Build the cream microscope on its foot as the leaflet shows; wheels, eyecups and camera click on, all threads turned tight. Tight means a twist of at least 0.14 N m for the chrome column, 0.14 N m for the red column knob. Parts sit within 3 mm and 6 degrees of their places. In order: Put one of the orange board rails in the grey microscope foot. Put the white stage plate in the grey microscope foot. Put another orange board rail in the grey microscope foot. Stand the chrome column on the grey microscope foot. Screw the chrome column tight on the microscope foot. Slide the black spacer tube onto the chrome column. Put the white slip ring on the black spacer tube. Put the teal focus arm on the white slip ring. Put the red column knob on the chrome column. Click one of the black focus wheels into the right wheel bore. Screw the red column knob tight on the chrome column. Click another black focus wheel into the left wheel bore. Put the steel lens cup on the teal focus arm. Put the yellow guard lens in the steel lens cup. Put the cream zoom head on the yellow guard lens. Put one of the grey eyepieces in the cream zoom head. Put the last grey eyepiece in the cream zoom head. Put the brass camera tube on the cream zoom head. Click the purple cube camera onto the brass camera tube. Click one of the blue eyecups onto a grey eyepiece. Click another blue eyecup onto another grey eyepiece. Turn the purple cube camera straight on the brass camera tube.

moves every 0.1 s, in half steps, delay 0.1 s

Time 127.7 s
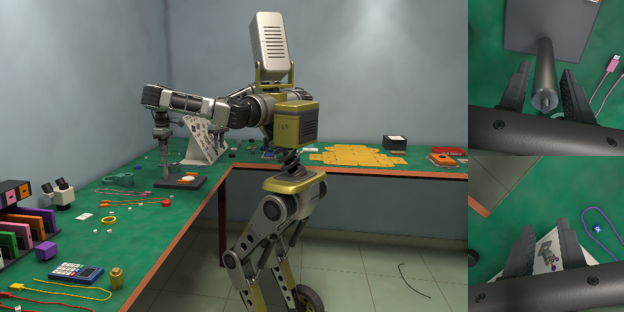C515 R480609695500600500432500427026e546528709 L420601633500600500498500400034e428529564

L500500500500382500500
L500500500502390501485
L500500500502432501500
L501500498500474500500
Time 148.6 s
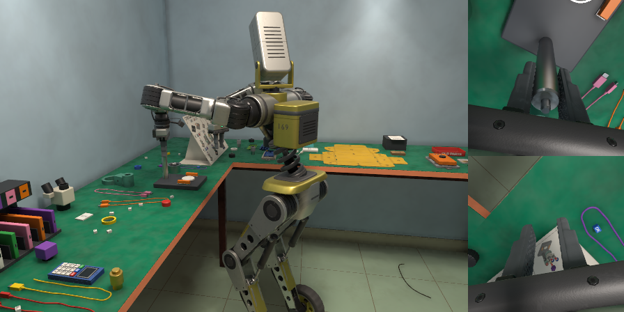C515 R480609695500600500432500427026e546528709 L420603633500600500484500401024e428531563

L499500502500618500500
L501500503500618500500
L501500503500618500500e499504497
L501500503500618500500
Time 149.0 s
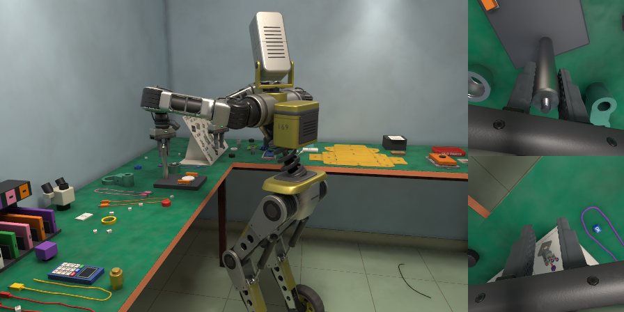C515 R480609695500600500432500427026e546528709 L420603633500600500414500448024e428532563

L501500503500618500500
L502500504500618500500e499506502
L502500504500618500500
L502500504500618500500
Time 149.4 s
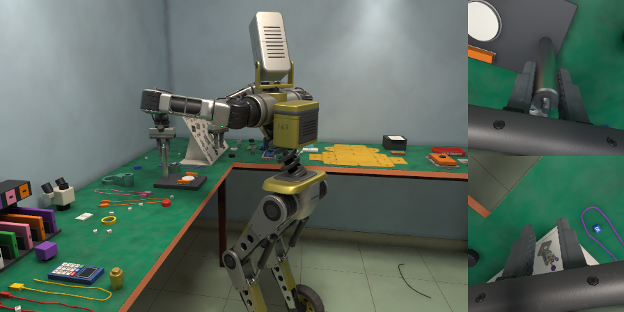C515 R480609695500600500432500427026e546528709 L419603633500600500405500532024e427534563

L503500502500618500500e499506502
L505500503500618500500
L505500503498620499500
L505500503498620499500e500504504
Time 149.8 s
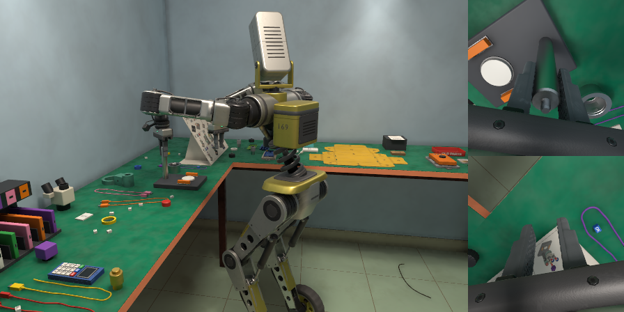C515 R480609695500600500432500427026e546528709 L419603633500600500463500593024e427536562

L506500501500618500500
L504500500500618500500
L504500500498618499500e500502500
L504500500500618500500
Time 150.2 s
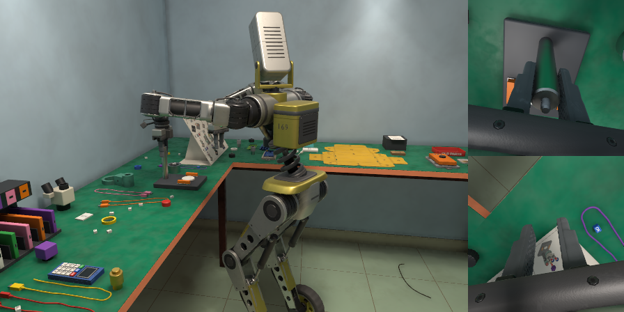C515 R480609695500600500432500427026e546528709 L419603633500600500547500588024e427536562

L504500500500620500500
L502500501500596500500e500500504
L501500503500548500500
hold
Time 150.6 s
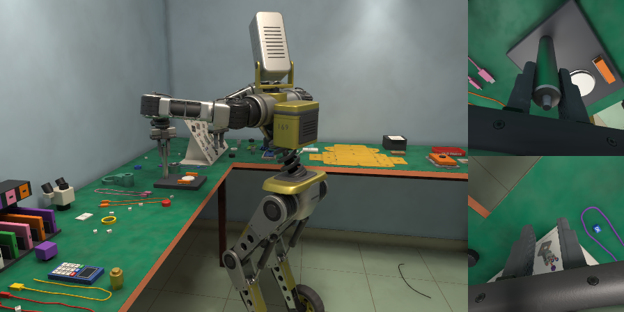C515 R480609695500600500432500427026e546528709 L420603633500600500594500535025e427537562

L502500501500504500500
hold
hold
L502500501500500500510
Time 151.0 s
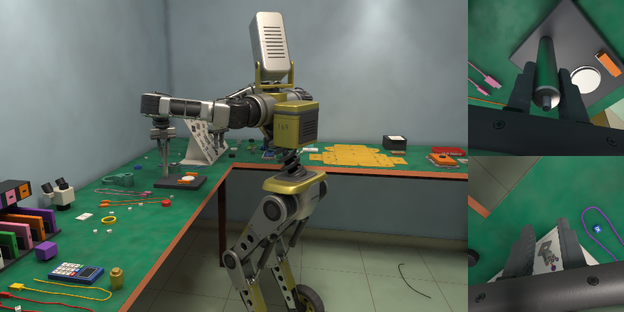C515 R480609695500600500432500427026e546528709 L419603633500600500595500532024e427537562

hold
hold
L500500500
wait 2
L500490500
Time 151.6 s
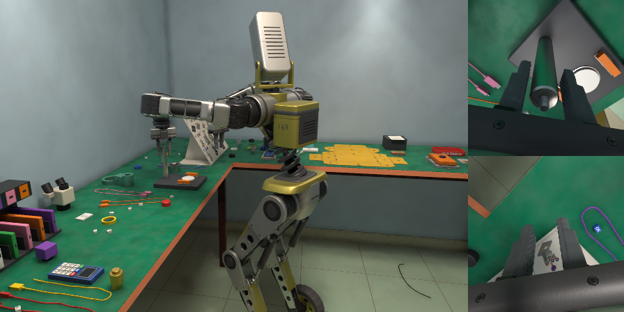C515 R480609695500600500432500427026e546528709 L420603633500600500595500532034e427537562

L500472500
L500448500
L500426500
L499420502
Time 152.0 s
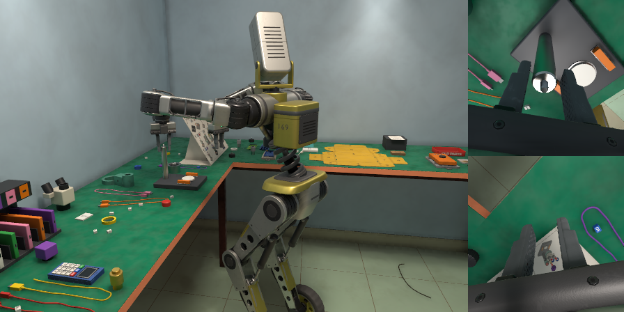C515 R480609695500600500432500427026e546528709 L420592633500600500595500532034e428533561

L500432500
L500456500
L500480500
hold
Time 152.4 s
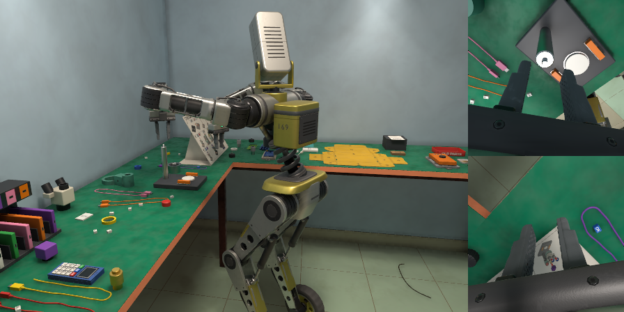C515 R480609695500600500432500427026e546528709 L420582633500600500595500532034e428530561

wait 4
L500502500
hold
hold
hold
R522500522504506500540
R546502545509512501540
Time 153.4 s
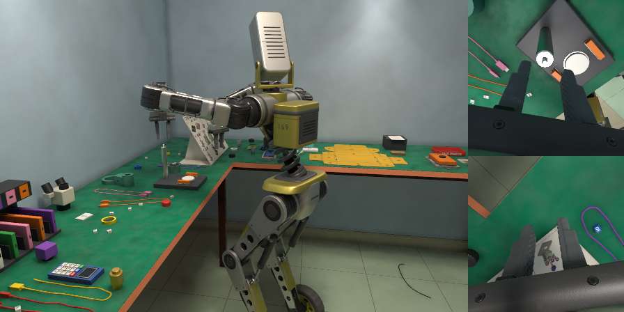C515 R480609695500600500432500427027e547528709 L420582633500600500595500532034e428530562

R569504568513518501540
R582504582516522500540
R588504588518524501530e589506521
R590502589520524502500e596520518 Le501492503
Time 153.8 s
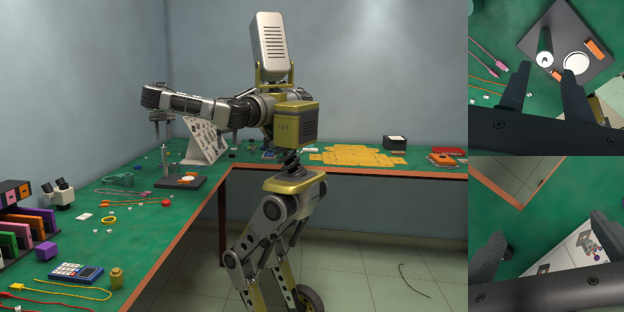C515 R496610711500599511422507438110e564528714 L420582633500600500595500532034e428530561

R590504589520524502500e596526514
R588504588519522504500e595530507
R588502588519522504500e595532499
R590502589519522504500e590526492
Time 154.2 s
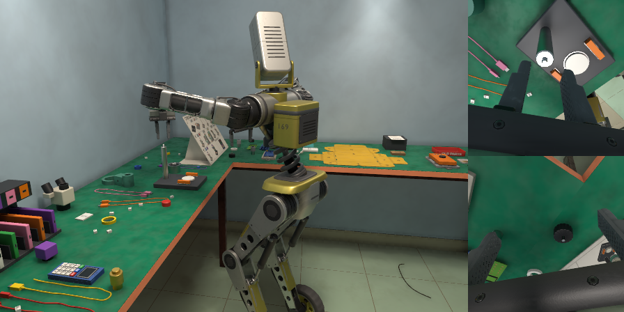C515 R515611730500597525412512454110e585534716 L420582633500600500595500532034e428529561

R590504589518522506500e584526486
R588502588519522507500e580530482
R590502589519524507500e575528479
R590502589520522509500e568520475
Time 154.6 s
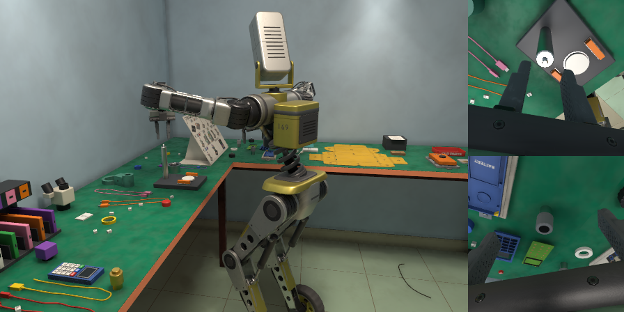C515 R534611749501593537405513471110e603540712 L420583633500600500595500532034e428529561

R590502589520522509500
R588502588520522509500
R588500588519520511500
R589500586519520511500
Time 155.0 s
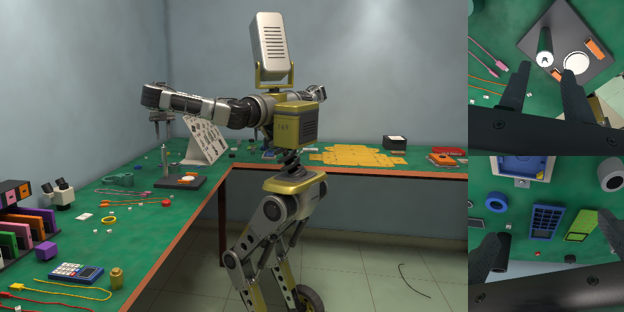C515 R553612768502587550401509489110e614544707 L420582633500600500595500532034e428529561

R585502581517518510500
R573502574517516510500
R552500553512512507500
R533500531507508504500
